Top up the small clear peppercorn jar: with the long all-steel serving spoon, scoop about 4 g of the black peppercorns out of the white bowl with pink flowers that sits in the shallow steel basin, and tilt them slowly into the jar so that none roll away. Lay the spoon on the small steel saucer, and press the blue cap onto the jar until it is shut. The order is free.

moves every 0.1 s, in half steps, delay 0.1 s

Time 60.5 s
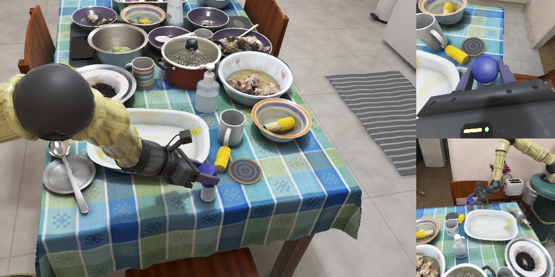C545 R518679396579555526545477414050e456581343

R502502498504500510500
R502502498504500510500
R502502498504500510500
R504502497504500510500
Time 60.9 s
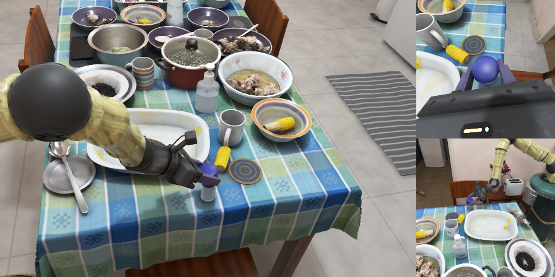C545 R518680396575560528546482413050e455580341

R504502497504500510500
R504504497502500512500
R504504499502500512500
R504504499504500512500
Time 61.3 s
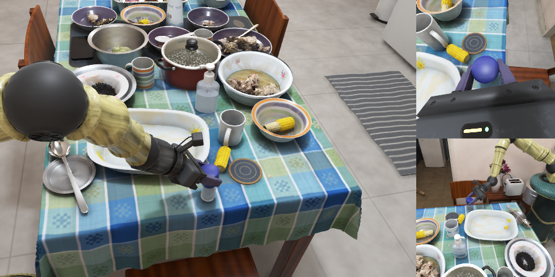C545 R519680396570565529548488413050e455578340

R504504497504500512500
R503504495504500510500
R504506497504500510500
R504506497501500508500
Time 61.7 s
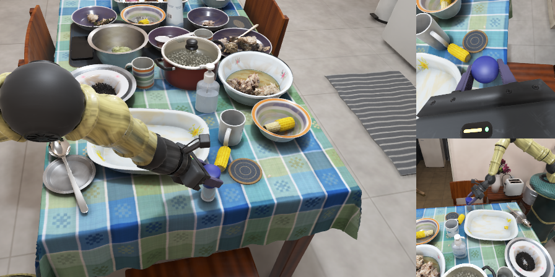C545 R519680396565569532548495413050e454577339

R503508495501500506500
hold
hold
hold
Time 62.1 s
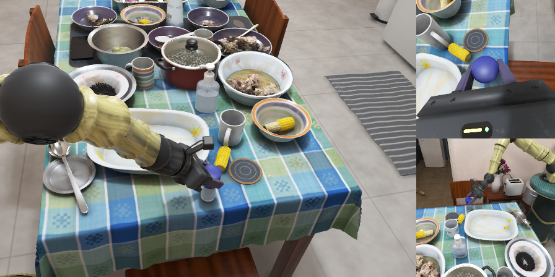C545 R519681395562571533549498413050e454577338

hold
hold
hold
hold
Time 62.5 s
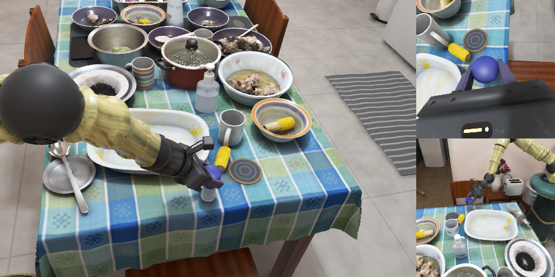C545 R519681395562571533549498413050e454577338

R502504498
R502502498
R502498498500500502500
R500494498502500502500
